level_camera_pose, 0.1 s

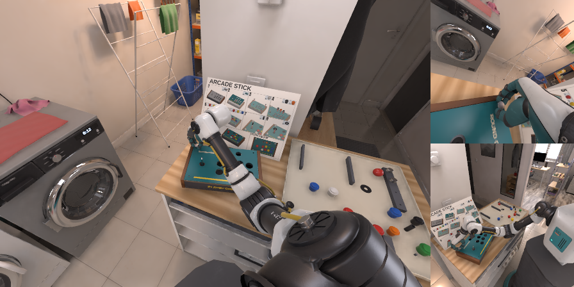R -72 535 554, -1 100 -1, -70 0 72, 13, tips 15 34 123, 24 61 125, 6 63 125, -10 40 62, -21 40 56. Base. Head -38 42. Camera 610, 1 69 73, 100 -1 0
R482634388499600499430500572013t500500500i500500500m500500500r500500500l500500500 B500500500 E500500

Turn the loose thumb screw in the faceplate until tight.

R482634388500600499472501596000t502514496i499492498m500489496r500500497l501501499
